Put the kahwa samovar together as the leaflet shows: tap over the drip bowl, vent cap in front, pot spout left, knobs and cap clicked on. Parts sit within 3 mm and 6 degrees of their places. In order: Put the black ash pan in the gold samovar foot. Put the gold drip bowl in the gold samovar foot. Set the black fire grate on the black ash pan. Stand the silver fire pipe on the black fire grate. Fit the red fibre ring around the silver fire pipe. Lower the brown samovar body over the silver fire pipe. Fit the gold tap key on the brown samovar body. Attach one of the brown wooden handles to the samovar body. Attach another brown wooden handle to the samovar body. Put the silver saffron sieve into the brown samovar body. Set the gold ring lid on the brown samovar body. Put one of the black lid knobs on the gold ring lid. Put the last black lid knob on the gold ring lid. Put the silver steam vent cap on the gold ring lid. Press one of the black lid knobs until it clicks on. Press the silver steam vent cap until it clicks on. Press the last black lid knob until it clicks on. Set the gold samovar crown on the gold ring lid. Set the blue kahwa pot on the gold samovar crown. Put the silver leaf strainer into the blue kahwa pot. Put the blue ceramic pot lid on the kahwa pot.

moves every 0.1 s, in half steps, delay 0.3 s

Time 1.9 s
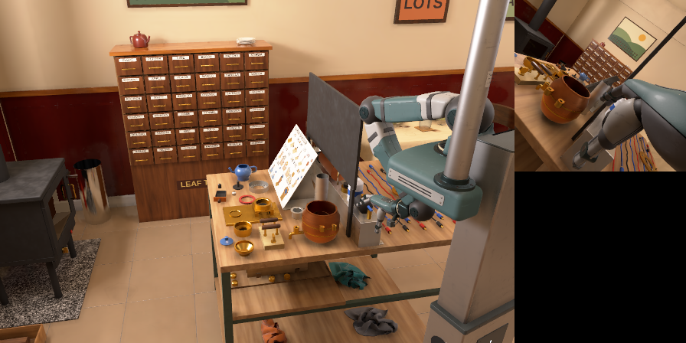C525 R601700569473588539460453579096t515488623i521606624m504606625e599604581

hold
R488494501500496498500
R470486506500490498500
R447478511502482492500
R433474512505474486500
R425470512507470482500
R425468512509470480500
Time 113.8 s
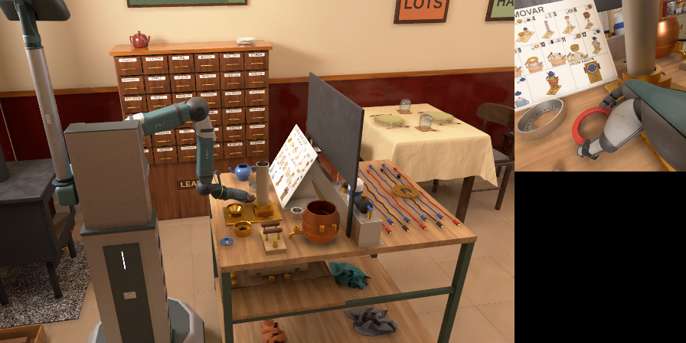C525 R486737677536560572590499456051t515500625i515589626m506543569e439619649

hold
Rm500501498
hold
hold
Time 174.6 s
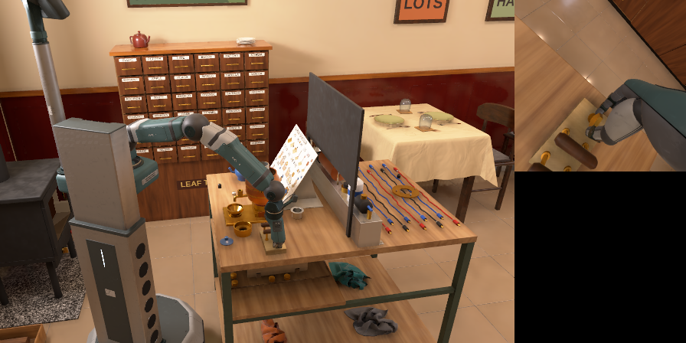C525 R518729577489580559514560421013t516528625i516567625m506544569e446620593

R500486500
Rm500501498
hold
hold
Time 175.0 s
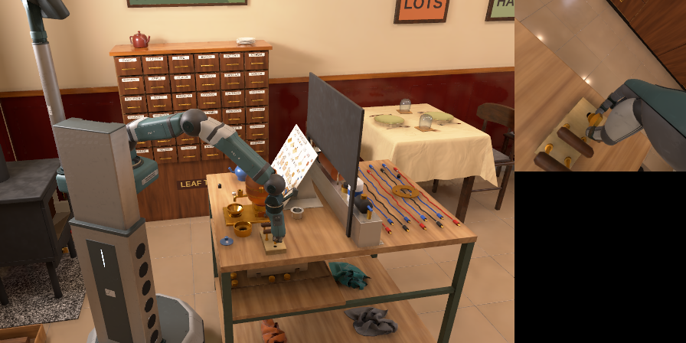C525 R518724577489580559514560421013t515528625i516567625m506544566e445617594

R488484505
R473464513
R459444522500502498500
R448436529500506498500
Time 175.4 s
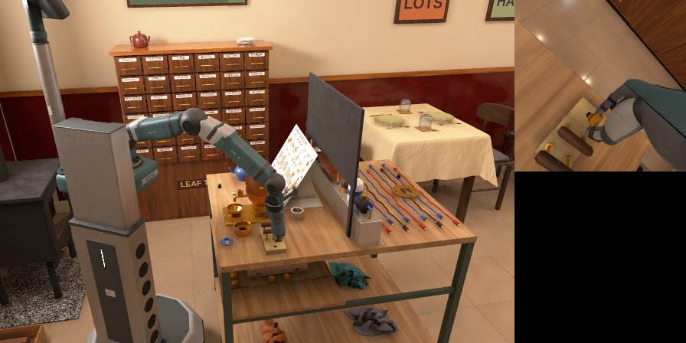C525 R517722577489580559514561422014t515528625i516567625m506545564e445615594

R442432541500508500500
R439436551500508502500
R439446563500508502500
R438456571500506502500
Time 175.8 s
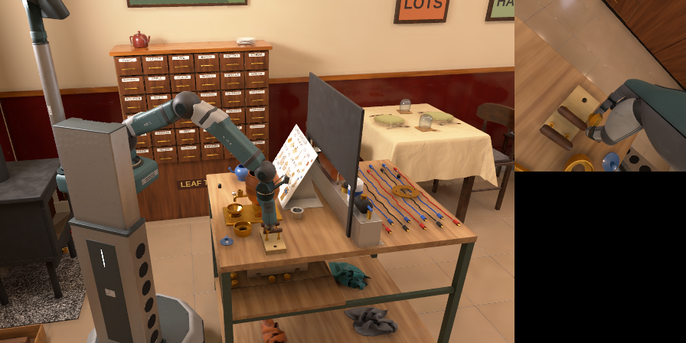C525 R509712582492580559512560421014t515528625i516567625m506545564e440603596

R442468581
R445476585500502502500
R451480590
R455482592500498502500
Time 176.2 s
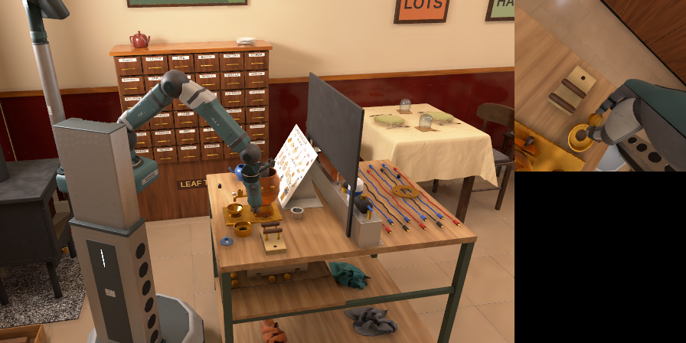C525 R496701595494580560508560420014t515528625i516567625m506545564e430586604

R461482594500496502500
R467482596500494502500
R475484595500494502500
R483488589500492500500
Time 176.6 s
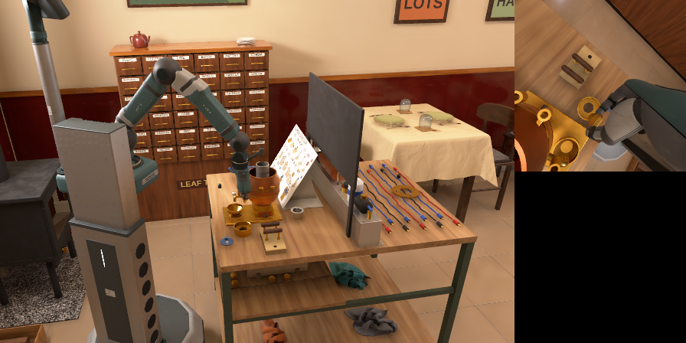C525 R486697614494580560508560421013t515528625i516567625m506545564e422577613

R492492576500492500500
R495496564500494500500
R500502546500496500500
R500508530500496500500
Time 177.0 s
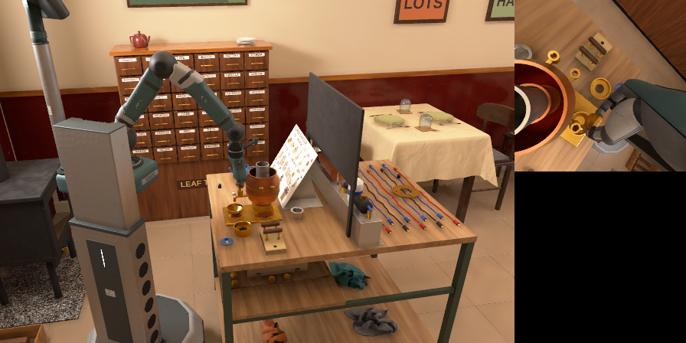C525 R481694634491580560512560421014t515528625i516567625m506545564e417573622

R501508514
hold
Rt501506498i500493498
hold
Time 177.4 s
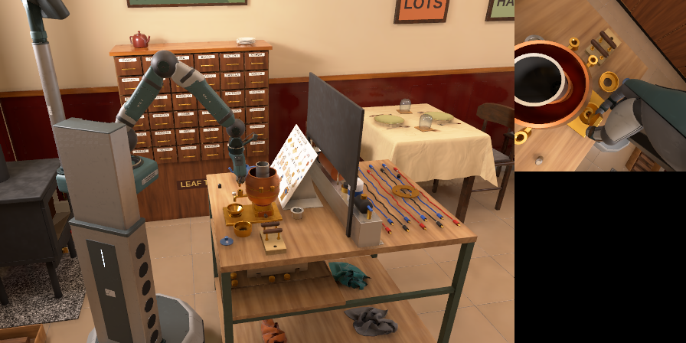C525 R481696642489580559514560421013t515528625i516567625m506545564e417573627

hold
hold
hold
hold
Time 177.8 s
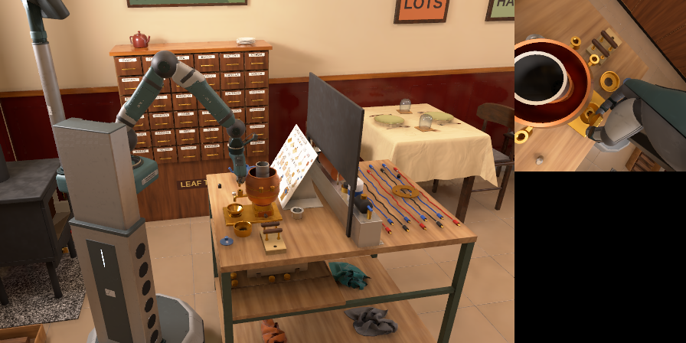C525 R481696642489580559514560421013t516528624i515567625m506545564e418573627

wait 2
R500504500
R500508500
R500510500
R500510498
R498512498
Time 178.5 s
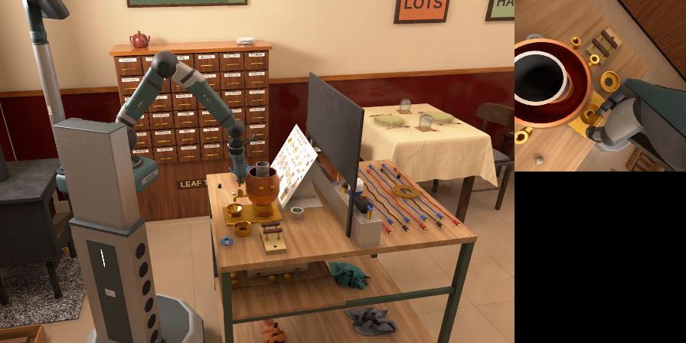C525 R481696642489580559514560421013t516528624i515567625m506545564e418573627

R498512500
R500510500
R500510500
R500510500500500498500
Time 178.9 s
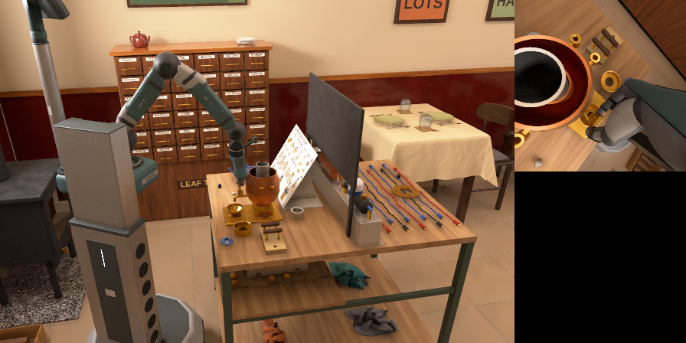C525 R481699642489580559514560421013t516528624i515567625m506545564e419574627

R500510500
R500510500
R500512500
R500512500
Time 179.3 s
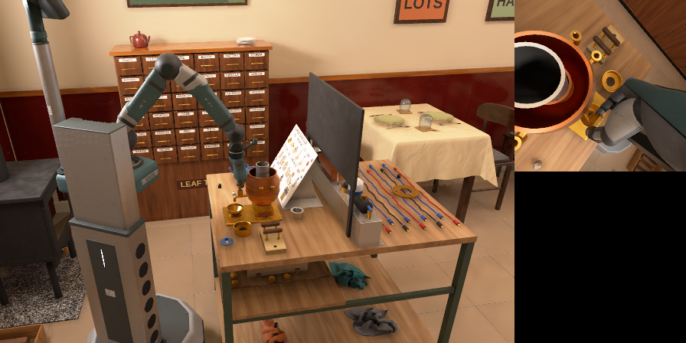C525 R481701642489580559515560421014t516528624i515567625m506545564e421575627

R500510500
R500508500
R500508500
R500506500
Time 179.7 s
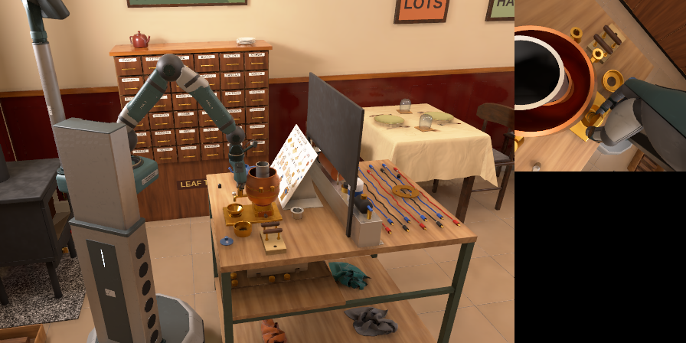C525 R481703642490580559515560421014t516528624i515567625m506545564e422576627

Rt500505499i501495499
Rt500502500i500498500
Rt500499500i500501500
Rt500497500i500503500
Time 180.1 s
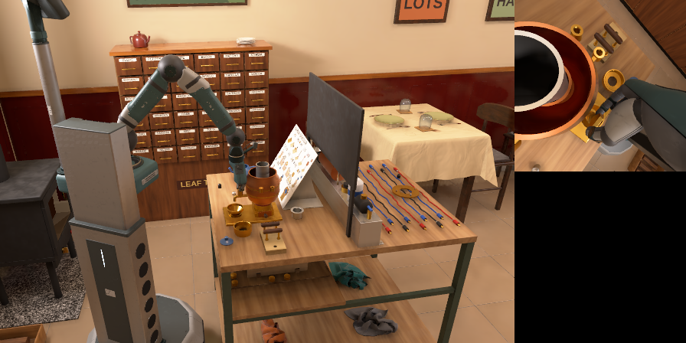C525 R481704642490580559515560421014t516528624i515567625m506545564e423577627

Rt500495500i500505500
Rt500493500i500506500m500499504
Ri500504500m500500506
Rm500500506
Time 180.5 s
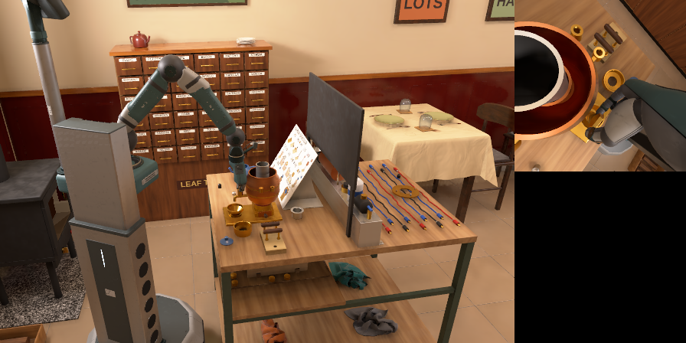C525 R481704642490580559515560421017t516525624i515570625m506545564e423577627

Rm500500506
hold
hold
Rm500500501
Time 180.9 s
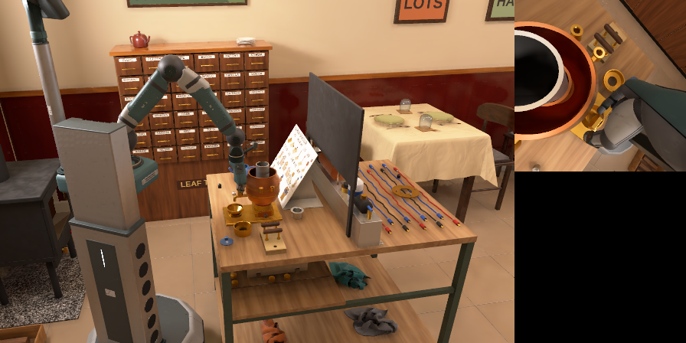C525 R481704642490580559515560421025t515519624i515574625m506544571e423577627

Rm500500501
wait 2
R501486488500502500500
R503470478500506500500
R503466476500506500500
R503474480500506500500
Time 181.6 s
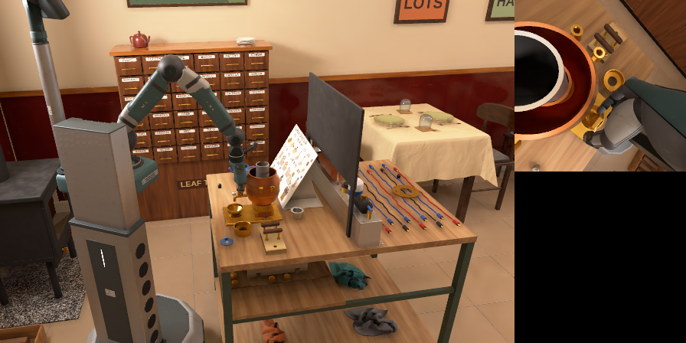C525 R481704642490580559515560421025t515519624i515575625m506544574e423577627

R503486490
R500494496
hold
hold
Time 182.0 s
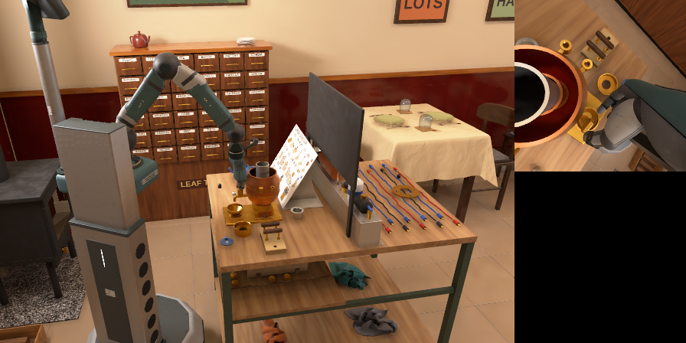C525 R482698637492580560511560421025t515519624i515575625m506544574e419574625

Ri500501500
Rt499493501i500509500m499501505
Rt499475500i501528496m498512524
Rt500457492i501543488m497546540
Rt500456484i506540485m498577529
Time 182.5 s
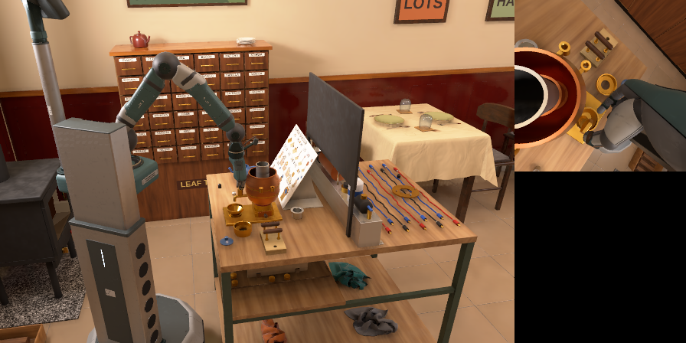C525 R482698637492580560511560421028t515518625i515577625m506544575e419574625

Rt500468482i506528485m500573507
Rt498485488m501544493
Rt500494494
Rt501498498m500505498
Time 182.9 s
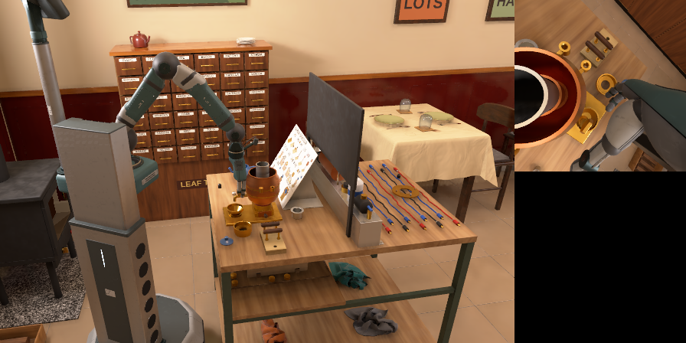C525 R482698637492580560511560421096t515470613i520624611m503614615e419574625

R502500498t501503503i500495505m500495505
R507500488500502500500t501512509i500488510m500488510
R513498475500504500500t500512509m500487510
R522498461500506500500t500510507i500487509m500487509
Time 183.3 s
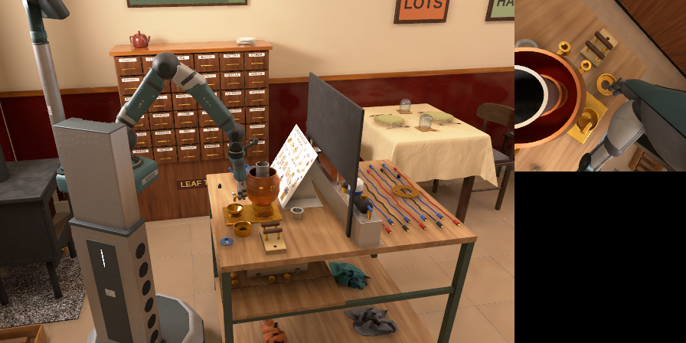C525 R482698637492580560511560421096t515464608i521628608m504629610e419574625

R529500449500506500500t500506504i500488508m500487508
R533502442t500504502i500488507m500487505
R537504436t500504502i500487505m500487503
R542510434t500505503i500487503m500488501
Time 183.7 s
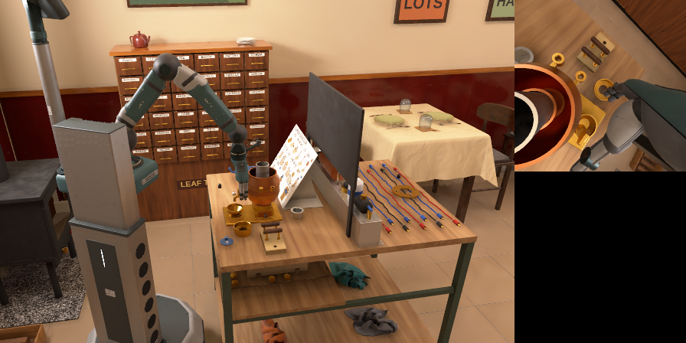C525 R485698631494580560509560421096t515477617i521615619m504614621e420575623

R543514436t500508504m500487500
R543520438500498500500t500508504i500487500m500488500
R543524438t500512503i500488500m500488500
R543528438500496500500t500511502i500489500m500488500
